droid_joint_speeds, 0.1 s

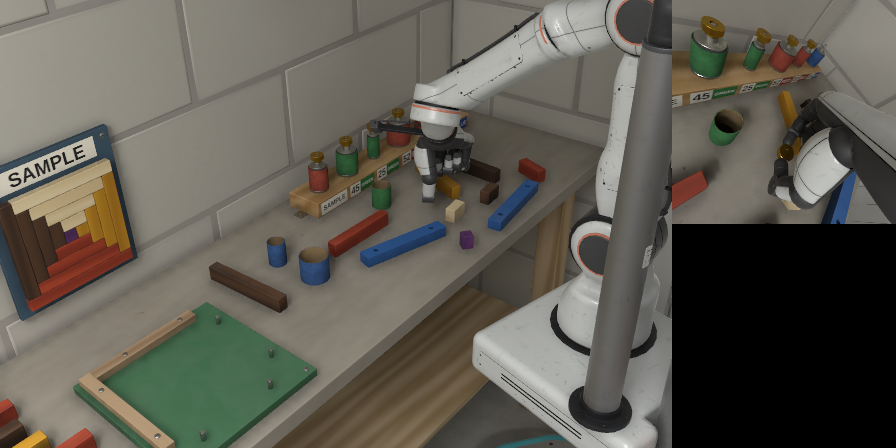R joints -12 -6 134 -62 50 82, 510 -7 31, 0 1 -100, 68 -74 0, 12, tips 25 43 154, 25 88 156, 9 64 90, -14 61 80, -31 60 72. Torso joints 410. Base. Camera -517 894 832, 71 -46 -54, -57 -82 -5

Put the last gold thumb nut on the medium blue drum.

[0.40, 0.13, -0.39, 0.24, -0.08, -0.59, 1.00, 0.000, 0.000, 0.000, 0.000, 0.000, 0.000, 0.000, 0.000, 0.000, 0.000, 0.000, 0.000, 0.000, 0.000, 0.000, 0.000, 0.000, 0.000, 0.00]
